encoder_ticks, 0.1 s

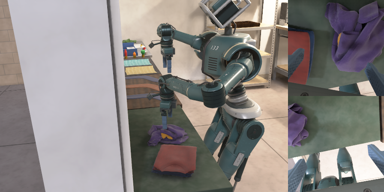R joints 109 43 -85 125 -68 97 -96, 327 -132 1124, 0 0 -100, 0 -100 0, 110. L joints 76 48 -86 117 80 -84 44, 391 159 935, -1 -7 -100, -41 -91 7, 110. Torso joints 435. Base. Camera 654 1480 1555, -11 -93 -34, -99 13 -5
3288,2538,1083,3471,1274,3146,954,110,2908,2596,1067,3378,2963,1088,2549,110,435,0,0,2048

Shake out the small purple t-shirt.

3289,2538,1084,3470,1275,3147,954,110,2860,2620,1106,3374,2923,1056,2542,110,434,0,0,2048
